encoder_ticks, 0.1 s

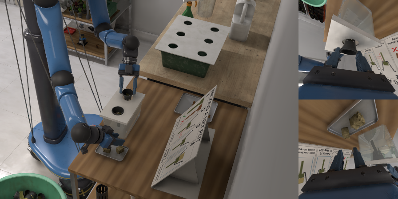R joints 51 26 69 -130 106 83, 500 -476 90, 43 63 -64, -82 57 0, 32. L joints -43 20 95 23 -76 -29, 461 -251 166, 19 -68 -71, 96 27 0, 50. Torso joints 744. Base. Camera 863 -1458 1249, -18 73 -66, 95 29 6
2629,2349,2835,566,3256,2998,32,1561,2278,3133,2304,1180,1716,50,744,0,0,2048

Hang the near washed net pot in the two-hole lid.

2629,2349,2835,566,3256,2998,32,1561,2271,3117,2306,1201,1708,49,744,0,0,2048
